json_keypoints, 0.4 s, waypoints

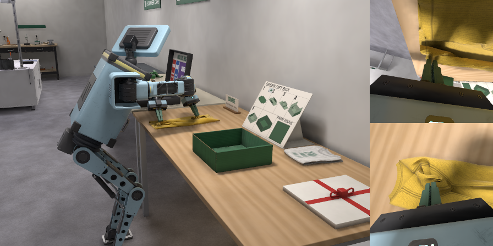R 538 9 844, 26 -50 -83, -89 -45 -1, 3. L 283 -59 852, -1 -70 -72, 100 4 -5, 3. Base. Camera -217 -2031 1404, 30 91 -27, 95 -32 -1
{"right": {"points": [506.4, 68.6, 943.2, 548.1, 14.3, 844.0, 527.7, 3.9, 843.7]}, "left": {"points": [283.5, 24.3, 937.9, 294.2, -59.0, 851.3, 271.2, -59.8, 852.4]}, "base": [0.0, 0.0, 0.000]}

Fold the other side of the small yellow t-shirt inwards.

{"right": {"points": [493.5, 87.3, 936.9, 546.6, 21.8, 850.8, 527.5, 11.6, 849.6]}, "left": {"points": [283.2, 42.0, 924.5, 293.0, -52.9, 850.9, 271.5, -53.6, 852.1]}, "base": [0.0, -0.2, 0.000]}
